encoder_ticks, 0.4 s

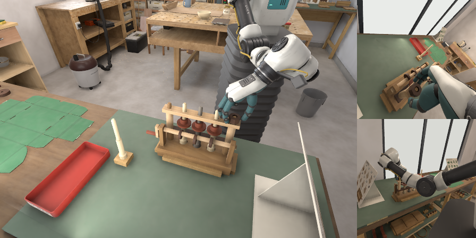R joints 45 -9 62 -45 -103 79, 580 -254 230, 1 0 -100, 9 -100 0, 42, tips 15 18 124, 23 75 125, 6 76 125, -10 40 66, -22 39 60. Torso joints 447. Base. Camera 1037 -431 607, -76 0 -65, -1 100 1
2561,1943,2751,1539,877,2951,42,15,18,124,23,75,125,6,76,125,-10,40,66,-22,39,60,447,0,0,2048

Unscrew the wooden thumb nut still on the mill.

2678,1955,2536,1589,771,3263,29,15,25,124,23,68,125,6,69,125,-10,40,66,-21,38,59,447,0,0,2048
